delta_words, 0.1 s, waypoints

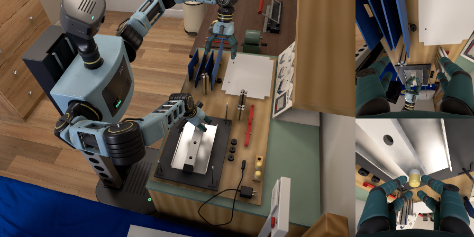R 18 912 670, 31 91 27, -69 2 72, 27, tips 18 -23 130, 19 20 131, -19 12 130, -19 -12 131. L 116 787 945, -12 93 -34, 94 0 -35, 100, tips 19 58 131, 19 -58 131, -19 -58 131, -19 58 131. Base. Camera 1793, -7 79 61, 100 9 0

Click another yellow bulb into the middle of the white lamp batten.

R right 1 away 1 tipaway 0 open 6t500499500i500506499m500511501r500489501 L right 0 tipaway 0 open 1t500500500i500500500m500500500r500500500 B501500500
